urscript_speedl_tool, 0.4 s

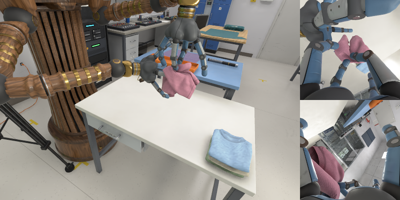R 140 301 708, 97 7 25, 3 -98 19, 195, tips 0 -141 158, 125 0 171, 0 140 161, -110 -1 179. L 129 237 610, 0 100 0, 52 0 85, 7, tips 0 13 177, 60 0 179, -1 -14 178, -115 0 177. Base. Camera 1231, 4 57 82, 100 -6 0

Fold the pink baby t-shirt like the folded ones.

speedl(in_tool([0.000, 0.000, 0.000, 0.00, 0.00, 0.00]), a=5) # right
rq_move(0) # right
set_thumb([0.000, 0.000, 0.000]) # right
set_index([0.000, 0.000, 0.000]) # right
set_middle([0.000, 0.000, 0.000]) # right
set_ring([0.000, 0.000, 0.000]) # right
speedl(in_tool([0.000, 0.000, 0.000, 0.00, 0.00, 0.00]), a=5) # left
rq_move(213) # left
set_thumb([0.000, 0.028, 0.004]) # left
set_index([0.000, 0.000, 0.000]) # left
set_middle([-0.001, -0.018, -0.001]) # left
set_ring([0.000, 0.000, 0.000]) # left
set_base([0.000, 0.000, 0.000])
